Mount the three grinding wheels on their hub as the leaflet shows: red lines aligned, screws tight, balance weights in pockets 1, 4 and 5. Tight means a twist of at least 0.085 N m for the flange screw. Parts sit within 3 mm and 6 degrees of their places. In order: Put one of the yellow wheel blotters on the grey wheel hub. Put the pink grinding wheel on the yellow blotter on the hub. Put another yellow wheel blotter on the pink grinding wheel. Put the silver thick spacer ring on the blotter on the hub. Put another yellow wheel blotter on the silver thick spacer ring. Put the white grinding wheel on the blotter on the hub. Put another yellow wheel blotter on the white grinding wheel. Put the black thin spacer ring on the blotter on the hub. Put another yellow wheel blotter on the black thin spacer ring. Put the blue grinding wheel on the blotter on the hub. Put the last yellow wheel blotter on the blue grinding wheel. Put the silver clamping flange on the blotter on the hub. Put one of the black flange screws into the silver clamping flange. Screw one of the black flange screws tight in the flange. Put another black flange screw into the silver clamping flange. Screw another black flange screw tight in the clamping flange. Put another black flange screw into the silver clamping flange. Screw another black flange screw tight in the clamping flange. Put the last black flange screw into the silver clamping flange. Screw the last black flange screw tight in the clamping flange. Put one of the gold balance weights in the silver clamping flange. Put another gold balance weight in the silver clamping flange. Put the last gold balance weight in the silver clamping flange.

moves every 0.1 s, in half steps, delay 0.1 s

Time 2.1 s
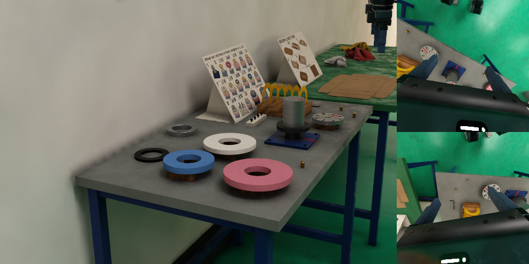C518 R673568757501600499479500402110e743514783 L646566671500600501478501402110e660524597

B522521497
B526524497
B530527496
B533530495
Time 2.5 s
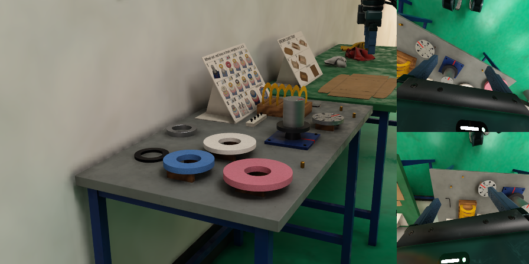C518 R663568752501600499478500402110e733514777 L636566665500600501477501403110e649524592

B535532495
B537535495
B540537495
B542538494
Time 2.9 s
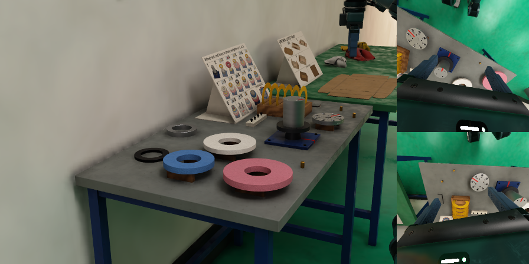C518 R647568743501600499476500403110e718514767 L618566657500600501476501403110e631524583

B543539494
B543539494
B543539494
B542539494
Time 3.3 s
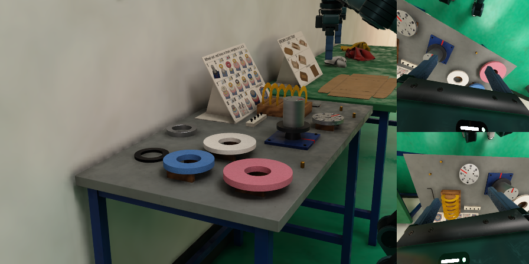C518 R627568733501600499475500403110e699514755 L597566647500600501474501403110e608524573

B541538495
B540537495
B538535495
B535533495
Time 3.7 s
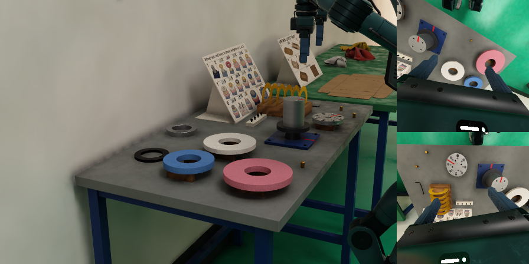C518 R608568723501600499473500404110e680514745 L576566638500600501473501404110e586524564

B533530495
B530527496
B526524496
B522521497
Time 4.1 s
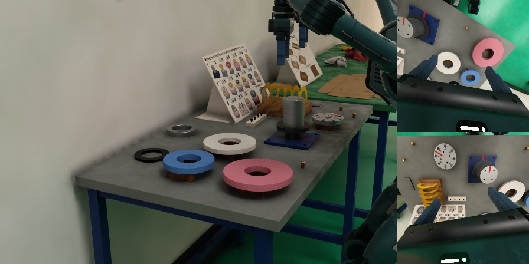C518 R592568715501600499472500404110e664514736 L559566630500600501471501404110e569524557

B518517498
B514513498
B509508499
B505504499
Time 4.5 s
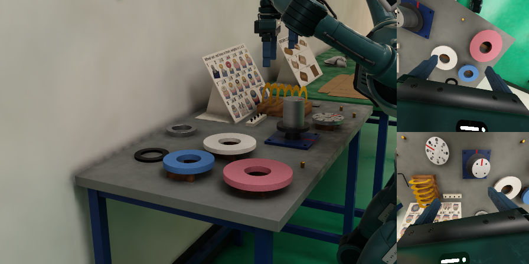C518 R583568711501600499471500404110e655514731 L550566626500600501471501404110e558524552

hold
hold
hold
hold
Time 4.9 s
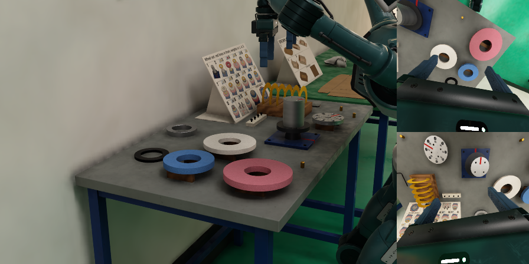C518 R582568710501600499471500404110e654514730 L548566626500600501470501404110e557524552

R503506506498506500460 L502504502500488500500
R508512517496514499460 L505510507500474500500
R516522534494524497460 L508518513500454500500
R522532547490534497460 L510524517500438500500
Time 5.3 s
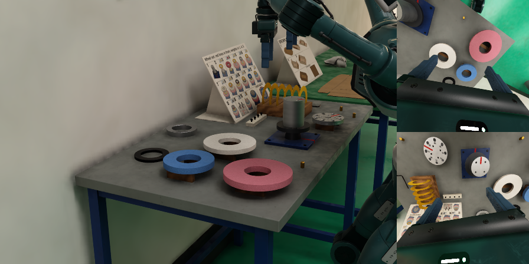C518 R583569712501600498467498406098e655516731 L549567627500600501479501402110e557524552

R527540556489542494460 L511528520500428500500e506486515
R528542560489546494460 L513530522500426500500e508484515
R528542562489548494460 L513530520500426500500e508486517
R528542562488548496460 L511528520500426500500e508488517
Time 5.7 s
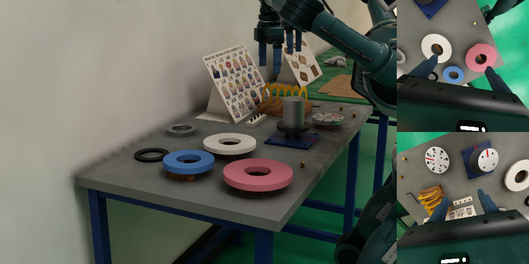C518 R588577723503599490441494419062e661523737 L551572631500600501527501404110e558522555

R528542562488548496467 L511528520500428500500e509486519
R528542562489548494500 L511528520500428500500
R526542564489548494500 L513528520500426500500
R526542562489546494500 L511528520502426500460
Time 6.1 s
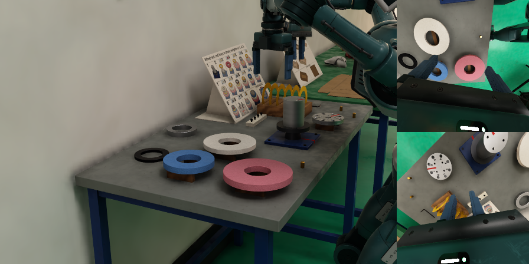C518 R593586736501598481417490445026e668534741 L554578635500600500572500431110e560519560

R526542562489546494500 L511528520502426502460
R526542562489548494500 L511528520500426502460e515482526
R526542564488548496500 L513528520500428500460e516482530
R528542564486548496500 L513528520500428500460e516484528
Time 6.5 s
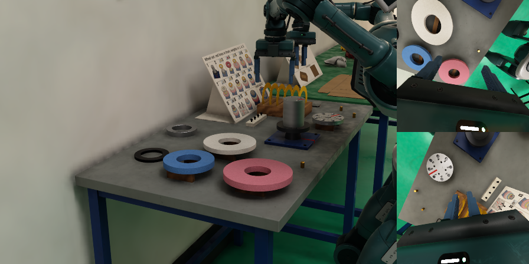C518 R599594749497596472403490478020e673545744 L556584639499600500597501478088e562516565

R526542564487548494500 L511526520500426500460e516486530
R526542564489546494500 L511526520502426500460e516486530
R526542564491546495500 L511528520502426500460e518486533
R524540562491546495500 L513528520500428500460
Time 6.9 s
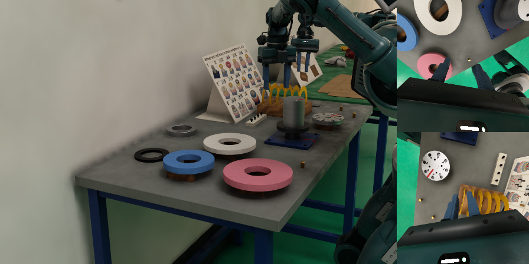C518 R604604762489593466401493513020e676553745 L559590643500600500595500530052e565513571

R523540558491542495500 L513528520500426500460
R518542547490536497500 L511528520500428500466
R514540534494526497500 L511528520500428500500
R507536521496516499500 L511526520500430500500
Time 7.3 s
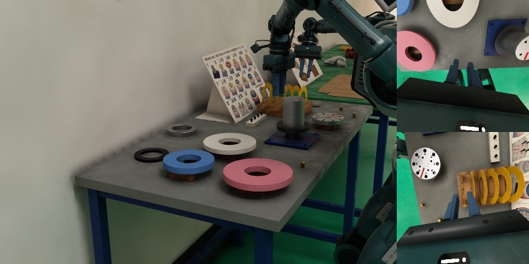C518 R608612774481591463409499542020e676556745 L561596647500600500567500574016e569511579

R504526513498508500500 L508520515502444500500
R501516504 L505514509502462502500
L503506504500482500500
L502502502500494500500
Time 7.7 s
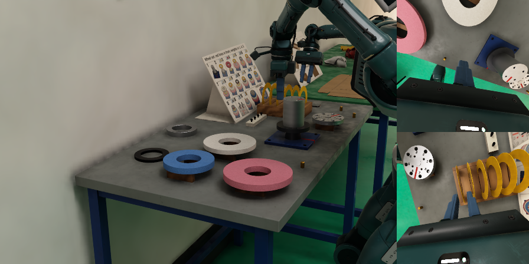C518 R610618777479590463413500549020e675559746 L563601651500600500532500595000e572510585

hold
hold
R500504498
R499512494
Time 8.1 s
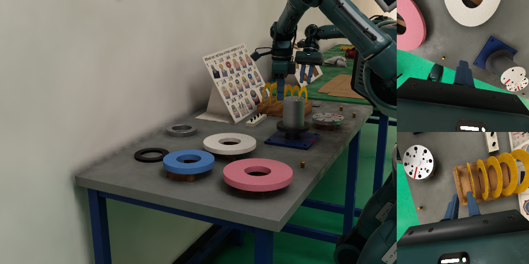C518 R610618777479591463413500549020e675559746 L563601651500600500529500596000e573510585

R499520490
R498524486
R498522488
R499516492
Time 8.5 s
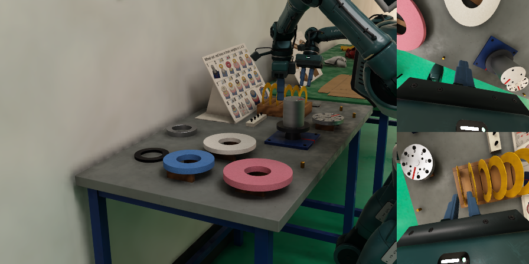C518 R609622775479590463413500549020e676557746 L563601651500600500529500596000e573510585

hold
R500502498
hold
R500500500500500500480
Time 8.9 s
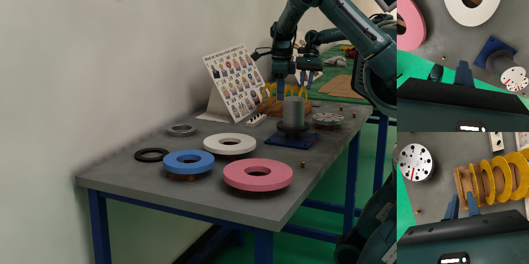C518 R609624774479591463413500549020e676557746 L563601651500600500529500596000e573510585

hold
hold
hold
hold
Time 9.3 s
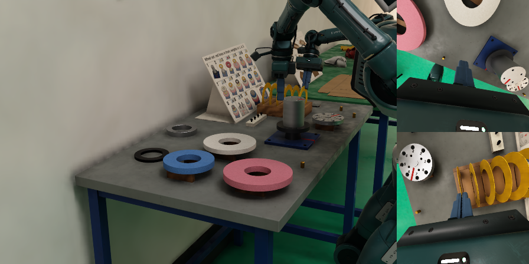C518 R609624774479591463413500549001e676557746 L563601651500600500529500596000e573510585

R500500500
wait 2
R500490500
R500476500
R500456500
R498440498
